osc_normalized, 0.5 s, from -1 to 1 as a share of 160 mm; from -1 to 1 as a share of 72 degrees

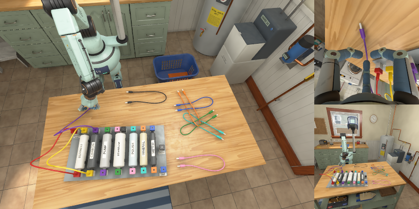R 428 -50 84, -4 -39 -92, 99 13 -10, 20, tips 0 -18 132, 16 9 133, -16 9 133. Base. Camera 884 261 937, -42 12 -90, 18 98 4

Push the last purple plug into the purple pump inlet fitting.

[-0.079, -0.075, -0.032, 0.080, -0.134, -0.380, 0.72, 0.000, 0.000, 0.000, 0.000, 0.000, 0.000, 0.000, 0.000, 0.000, 0.000, 0.000, 0.000]
